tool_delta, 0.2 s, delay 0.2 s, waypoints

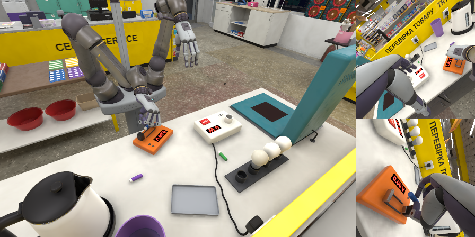R -128 522 548, -24 82 -52, 79 -15 -60, 0, tips 18 38 113, 24 63 114, 5 33 89, -11 29 78. L 30 294 782, 0 100 0, -42 0 91, 106, tips 17 12 136, 28 -115 137, 6 -116 138, -18 -116 134. Camera 600, 2 64 77, 100 -2 0

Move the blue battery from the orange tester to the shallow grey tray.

R473588538494494495501t500501499i500499499m500500499r500500500 L500500500
